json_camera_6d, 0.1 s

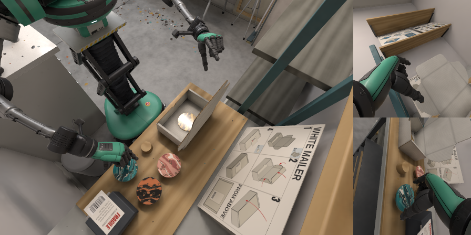R -208 170 614, 9 74 67, 95 -26 17, 70, tips 15 -12 123, 15 102 125, 6 44 74, -10 40 66, -22 39 60. L 128 -202 604, 22 98 3, -15 1 99, 72, tips 15 12 123, 15 -105 124, 6 -44 74, -10 -40 66, -21 -39 60. Base. Camera 715, 4 -43 -90
{"right": {"position": [-0.208, 0.170, 0.614], "rotation": [-0.299, -0.619, 0.726, 0.950, -0.264, 0.167], "gripper": 0.070, "thumb": [0.015, -0.012, 0.123], "index": [0.015, 0.102, 0.125], "middle": [0.006, 0.044, 0.074], "ring": [-0.010, 0.040, 0.066], "little": [-0.022, 0.039, 0.060]}, "left": {"position": [0.128, -0.202, 0.604], "rotation": [-0.965, 0.218, -0.146, -0.148, 0.007, 0.989], "gripper": 0.072, "thumb": [0.015, 0.012, 0.123], "index": [0.015, -0.105, 0.124], "middle": [0.006, -0.044, 0.074], "ring": [-0.010, -0.040, 0.066], "little": [-0.021, -0.039, 0.060]}, "base": [0.000, 0.000, 0.000]}

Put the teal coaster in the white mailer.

{"right": {"position": [-0.205, 0.179, 0.625], "rotation": [-0.299, -0.619, 0.726, 0.950, -0.264, 0.167], "gripper": 0.070, "thumb": [0.015, -0.012, 0.123], "index": [0.015, 0.106, 0.123], "middle": [0.006, 0.044, 0.074], "ring": [-0.010, 0.040, 0.066], "little": [-0.021, 0.039, 0.059]}, "left": {"position": [0.128, -0.202, 0.604], "rotation": [-0.965, 0.218, -0.146, -0.148, 0.008, 0.989], "gripper": 0.072, "thumb": [0.015, 0.012, 0.123], "index": [0.015, -0.106, 0.124], "middle": [0.006, -0.044, 0.074], "ring": [-0.010, -0.040, 0.067], "little": [-0.021, -0.039, 0.060]}, "base": [0.000, 0.000, 0.000]}
